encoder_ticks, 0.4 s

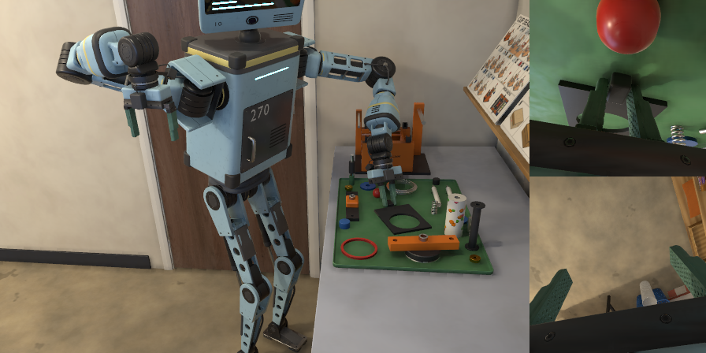R joints 71 137 -40 128 -55 98 -102, 126 -498 1234, 0 1 -100, 97 26 1, 110. L joints 87 48 -123 105 -140 31 -132, 436 211 800, 36 -29 -89, 63 77 0, 23. Torso joints 507. Base. Camera 1072 -1177 1627, -59 68 -43, 77 63 -7
2857,3611,1596,3510,1427,3161,891,110,3040,2592,652,3244,460,2398,551,23,507,0,0,2048

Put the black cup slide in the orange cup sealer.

2857,3611,1596,3510,1427,3161,891,110,3047,2595,650,3250,466,2400,547,9,507,0,0,2048
